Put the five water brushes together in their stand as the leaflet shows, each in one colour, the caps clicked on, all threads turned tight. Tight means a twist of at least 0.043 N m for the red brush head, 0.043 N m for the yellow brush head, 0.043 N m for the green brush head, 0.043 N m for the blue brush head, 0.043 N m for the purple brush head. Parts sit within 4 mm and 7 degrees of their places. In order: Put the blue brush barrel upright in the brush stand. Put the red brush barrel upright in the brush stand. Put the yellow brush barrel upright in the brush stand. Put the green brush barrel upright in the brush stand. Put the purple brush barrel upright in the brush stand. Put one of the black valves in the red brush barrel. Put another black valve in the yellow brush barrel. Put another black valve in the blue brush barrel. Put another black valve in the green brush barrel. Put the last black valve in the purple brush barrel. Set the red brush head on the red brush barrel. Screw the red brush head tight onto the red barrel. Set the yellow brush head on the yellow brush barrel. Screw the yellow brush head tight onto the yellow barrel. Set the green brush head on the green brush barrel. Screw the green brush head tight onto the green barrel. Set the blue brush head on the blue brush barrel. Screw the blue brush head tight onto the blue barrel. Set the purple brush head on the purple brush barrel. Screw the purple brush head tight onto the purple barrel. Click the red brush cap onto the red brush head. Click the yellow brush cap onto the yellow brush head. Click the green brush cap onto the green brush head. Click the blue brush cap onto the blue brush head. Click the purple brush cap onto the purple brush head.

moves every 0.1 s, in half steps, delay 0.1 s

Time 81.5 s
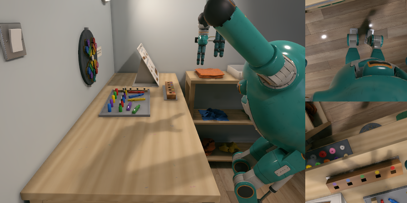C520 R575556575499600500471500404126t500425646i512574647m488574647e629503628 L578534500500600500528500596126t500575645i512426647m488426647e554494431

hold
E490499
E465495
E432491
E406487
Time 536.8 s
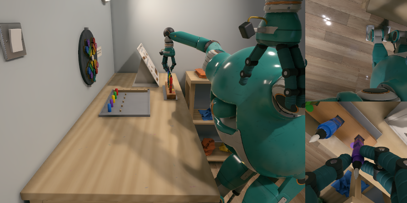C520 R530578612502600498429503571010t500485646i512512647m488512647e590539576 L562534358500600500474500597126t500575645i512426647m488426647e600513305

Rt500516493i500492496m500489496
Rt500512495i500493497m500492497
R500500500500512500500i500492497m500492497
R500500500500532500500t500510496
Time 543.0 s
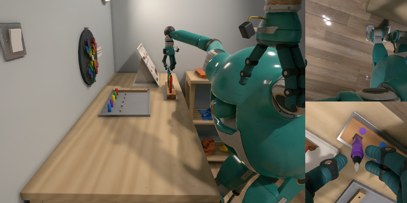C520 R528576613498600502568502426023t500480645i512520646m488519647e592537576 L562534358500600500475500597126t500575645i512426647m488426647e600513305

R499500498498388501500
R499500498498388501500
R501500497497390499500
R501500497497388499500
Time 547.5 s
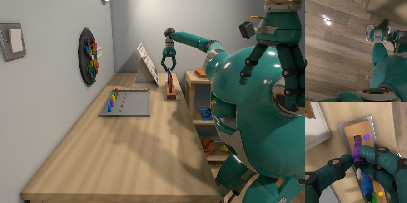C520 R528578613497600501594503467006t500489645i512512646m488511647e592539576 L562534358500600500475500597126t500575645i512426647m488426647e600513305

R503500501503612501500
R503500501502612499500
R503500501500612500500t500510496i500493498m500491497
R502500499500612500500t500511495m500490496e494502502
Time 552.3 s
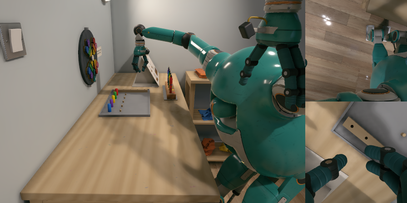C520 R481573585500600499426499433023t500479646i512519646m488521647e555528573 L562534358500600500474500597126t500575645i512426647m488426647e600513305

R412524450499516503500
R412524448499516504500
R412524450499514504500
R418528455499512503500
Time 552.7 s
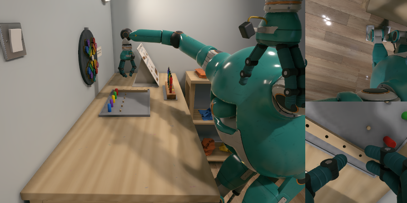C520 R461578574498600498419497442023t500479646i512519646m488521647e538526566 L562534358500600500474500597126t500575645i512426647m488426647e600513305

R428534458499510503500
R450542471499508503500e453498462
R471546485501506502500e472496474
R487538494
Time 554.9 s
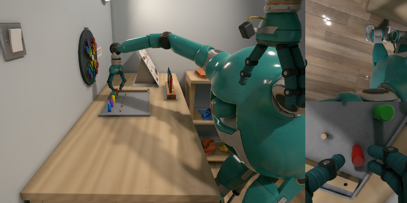C520 R447597566496600498414495449029t500477646i512523646m488522647e522526555 L562534358500600500474500597126t500575645i512426647m488426647e600513305

hold
R500502500
hold
hold
Rt500504499i500497500m500495499
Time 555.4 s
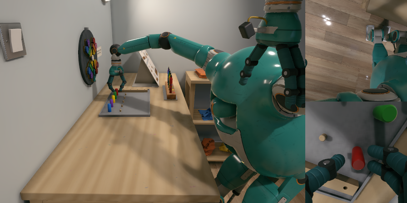C520 R447599566496600498414496448029t500477646i512523646m488522647e522527554 L562534358500600500474500597126t500575645i512426647m488426647e600513305

Rt500506499i500495500m500494499
Rt500505500m500494500
Rt500504500i500495500m500495500
Rt500504500i500495500m500495500
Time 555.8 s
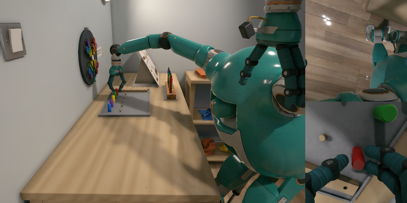C520 R447599566496600498414495448019t500482645i512518646m488517647e522527554 L562534358500600500474500597126t500575645i512426647m488426647e600513305

Rt500505500i500495500m500495500
Rt500504500i500495500m500495500
Rt500505500i500495500m500495500
Rt500499500i500495500m500500499
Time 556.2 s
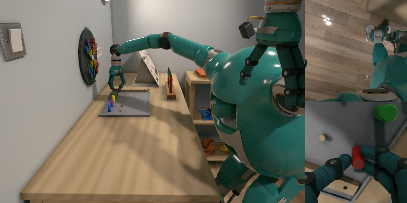C520 R447599566496600498414495448010t500486646i512513647m488513647e522527554 L562534358500600500474500597126t500575645i512426647m488426647e600513305

Rt500502499i500499500m500497499
Rt500509496i500495497m500492497
Rt500514494i500493496m500489496
Rt500512495
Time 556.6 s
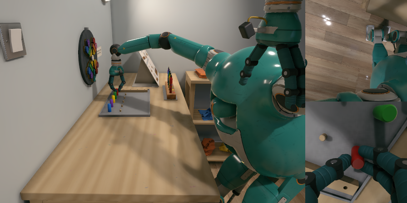C520 R447599566496600498414495448007t500487645i512511646m488511647e522527554 L562534358500600500474500597126t500575645i512426647m488426647e600513305

R500490500
R500476500
R506458500498498501500
R515446499498496501500
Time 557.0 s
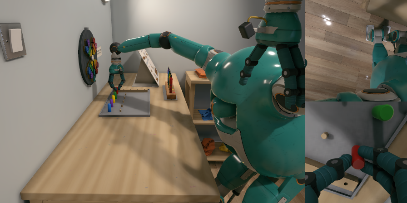C520 R447595566496600498415495448006t500487645i512510646m488511647e522526555 L562534358500600500474500597126t500575645i512426647m488426647e600513305

R542444498500492500500
R571446498500488500500
R589448500500484500500t500512495i500493498m500489496
R596446502499482498500t500513494i500492497m500488495
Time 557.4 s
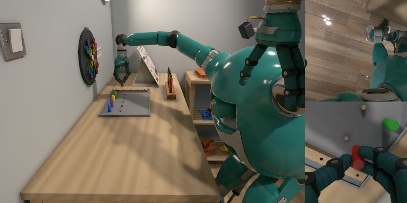C520 R458583566495600497418494442006t500488645i512510646m488511647e533525563 L562534358500600500475500597126t500575645i512426647m488426647e600513305

R593440505499482498500t500514493i500490496m500487494
R590434509499484498500t500515493m500486494
R587430512499486498500e552522522
R584426515499488498500e550500514
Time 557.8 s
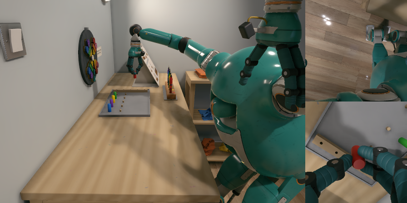C520 R478570567495600496426494433006t500488645i512510646m488511647e550535573 L562534358500600500474500597126t500575645i512426647m488426647e600513305

R579424513501492497500e548482509
R575428509e546470505
R579432502e562454501
R585436495e575444497
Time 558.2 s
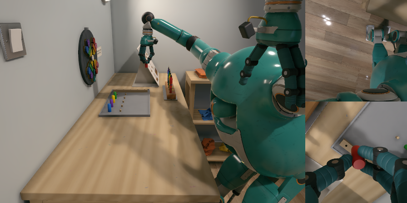C520 R495555570495600497429494429006t500488645i512510646m488511647e562533576 L562534358500600500474500597126t500575645i512426647m488426647e600513305

R595450481e585456495
R599470469e589476494
R597498462e589498494
R588522456e583516494
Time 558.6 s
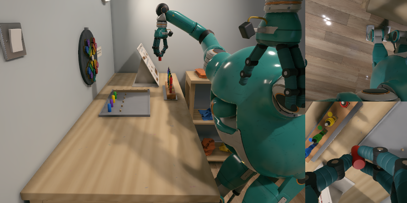C520 R516546565495600498429495429006t500488645i512510646m488511647e580524575 L562534358500600500475500597126t500575645i512426647m488426647e600513305

R567540462
R545552471
R524550483
R508538493497500499500
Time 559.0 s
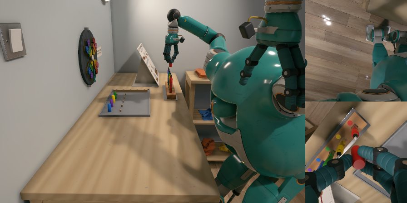C520 R529554558496600498429495429005t500488645i512510646m488511647e595529574 L562534358500600500474500597126t500575645i512426647m488426647e600513305

R501524497t500511495i500492497m500488495
R500510500t500509496i500494497m500490496
hold
Rt500510496
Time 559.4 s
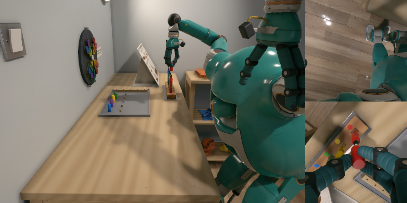C520 R529559557496600497429495429006t500488645i512510646m488511647e598531573 L562534358500600500474500597126t500575645i512426647m488426647e600513305

Ri500494498
R500502500499500503500
R499506498500500506500
R499510498
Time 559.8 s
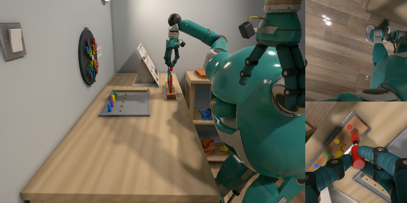C520 R529559557495600496429494429006t500488645i512510646m488511647e598532573 L562534358500600500474500597126t500575645i512426647m488426647e600513305

R500510500
R500510500
R500512500
R500512500
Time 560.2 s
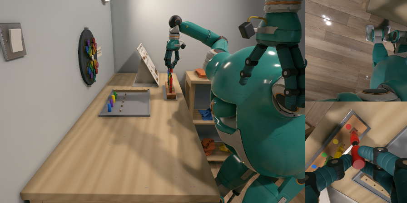C520 R529561557493600497429493429006t500488645i512510646m488511647e600533573 L562534358500600500474500597126t500575645i512426647m488426647e600513305

R500512500
R500512500
R500512500
R500510500
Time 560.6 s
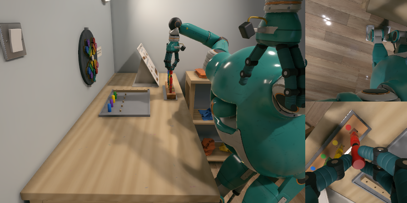C520 R529564557494600497429493429006t500488645i512510646m488511647e600534573 L562534358500600500474500597126t500575645i512426647m488426647e600513305

R500510500501500502500
R500512500
R500512500
R500512500
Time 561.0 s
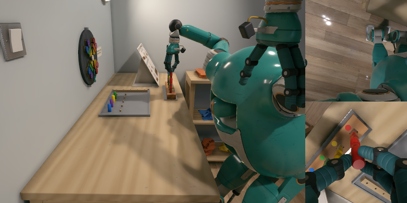C520 R529566557493600497429493429006t500488645i512510646m488511647e601535573 L562534358500600500474500597126t500575645i512426647m488426647e600513305

R500512500
R500510500
R500510500
R500512500
